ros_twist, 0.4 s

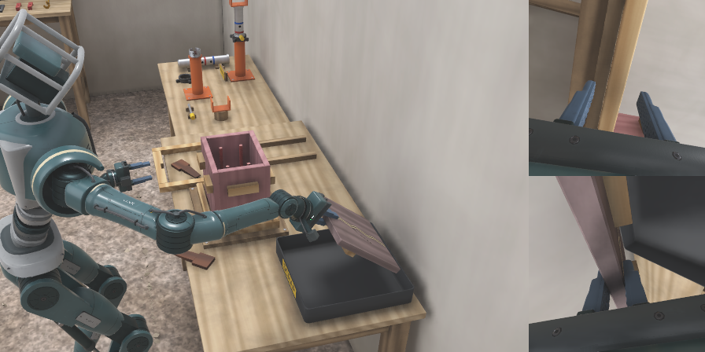R 683 -469 237, 81 5 -59, -59 16 -79, 18. L 417 364 13, 100 -9 0, 0 0 100, 55. Base. Camera -113 -1485 1241, 41 72 -56, 87 -50 0

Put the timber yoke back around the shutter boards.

right_twist: {linear: {x: 0.000, y: 0.000, z: 0.000}, angular: {x: 0.00, y: 0.00, z: 0.00}}
right_gripper: {position: 0.000}
left_twist: {linear: {x: 0.005, y: 0.004, z: -0.005}, angular: {x: 0.02, y: 0.01, z: 0.01}}
left_gripper: {position: 0.055}
cmd_vel: {linear: {x: 0.000, y: 0.000}, angular: {z: 0.000}}
